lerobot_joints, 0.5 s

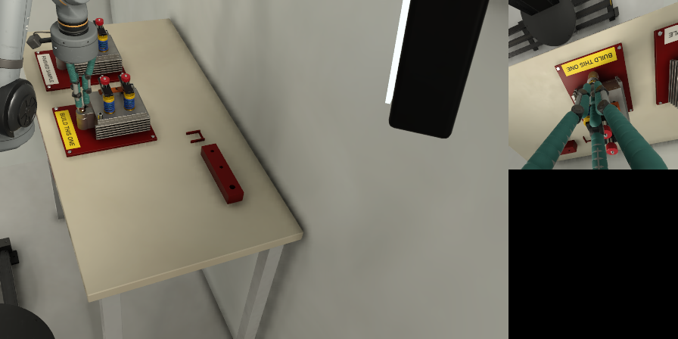R joints -4 -49 22 123 -11 42 18, 398 252 947, 0 0 -100, -41 91 0, 10. Torso joints 779. Base. Camera 224 -830 1808, 40 59 -70, 89 -42 15
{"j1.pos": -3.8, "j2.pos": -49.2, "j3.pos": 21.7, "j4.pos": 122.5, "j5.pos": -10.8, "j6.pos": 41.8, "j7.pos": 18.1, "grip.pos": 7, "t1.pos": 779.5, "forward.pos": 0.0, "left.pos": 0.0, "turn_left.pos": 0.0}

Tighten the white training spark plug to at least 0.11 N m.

{"j1.pos": -8.0, "j2.pos": -43.7, "j3.pos": 20.3, "j4.pos": 125.2, "j5.pos": -10.5, "j6.pos": 39.7, "j7.pos": 77.9, "grip.pos": 6, "t1.pos": 779.5, "forward.pos": 0.0, "left.pos": -0.1, "turn_left.pos": 0.0}
